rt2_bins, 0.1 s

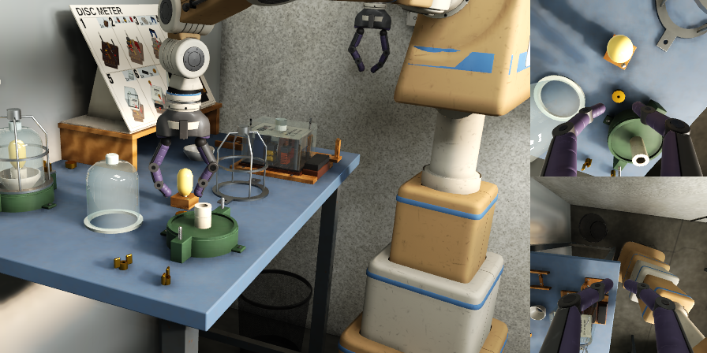R 302 -175 231, 0 0 -100, -96 -27 0, 15, tips 0 -16 146, 0 15 147. L 343 515 62, 0 0 -100, -75 -66 0, 39, tips 0 28 146, 0 -27 147. Base. Camera -299 1265 413, 50 -81 -31, -84 -54 5

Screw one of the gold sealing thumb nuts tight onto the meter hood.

0 128 128 128 128 128 128 225 128 128 128 128 128 128 128 127 123 128 128 128 176 128 128 128 128 128 128 128 128 128
